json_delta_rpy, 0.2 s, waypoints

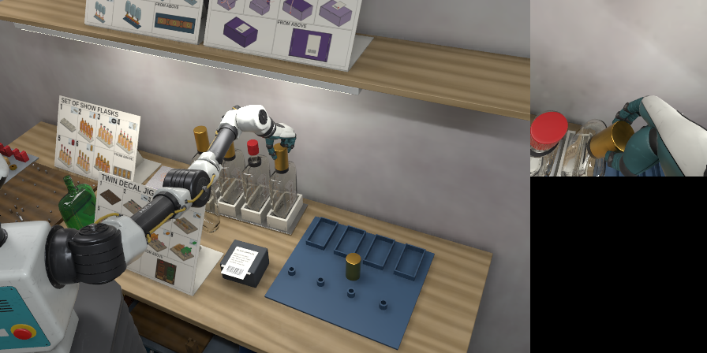R 635 -562 295, 2 -1 -100, 65 -76 2, 37, tips 14 20 124, 24 72 125, 6 73 124, -10 43 56, -22 42 51. Base. Camera -698 -555 1328, 76 3 -65, -3 -100 -8

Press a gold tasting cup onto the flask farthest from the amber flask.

{"arm": {"position": {"x": -3.0, "y": 1.4, "z": -12.0}, "rotation": {"roll": 0.6, "pitch": 1.1, "yaw": 0.1}, "grip": 0.23, "thumb": {"thumb_x": 4.9, "thumb_y": 37.7, "thumb_z": -13.3}, "index": {"index_x": -1.8, "index_y": -18.9, "index_z": -4.9}, "middle": {"middle_x": -0.9, "middle_y": -18.8, "middle_z": -6.7}, "ring": {"ring_x": -0.1, "ring_y": 0.2, "ring_z": -0.3}, "little": {"little_x": 0.5, "little_y": -0.5, "little_z": 0.4}}, "base": {"forward": 0.0, "left": -0.1, "turn_left": 0.0}}
